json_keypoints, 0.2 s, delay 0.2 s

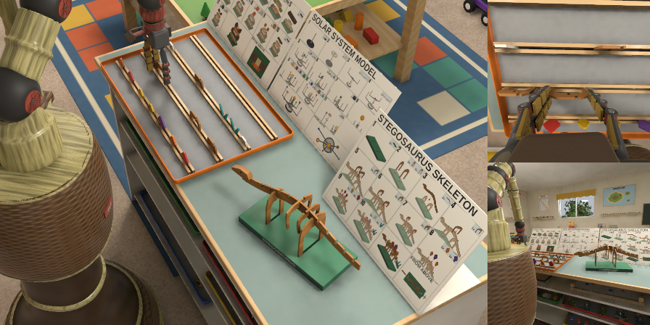R 208 551 50, 0 -1 -100, 66 -76 1, 78. Camera 743 -1068 1466, -11 67 -74, 99 16 -1
{"arm": {"points": [207.9, 551.9, 170.0, 175.6, 588.0, 49.7, 240.1, 513.7, 50.3]}}

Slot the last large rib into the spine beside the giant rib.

{"arm": {"points": [217.1, 541.7, 213.6, 189.2, 574.8, 93.3, 245.0, 507.0, 93.8]}}
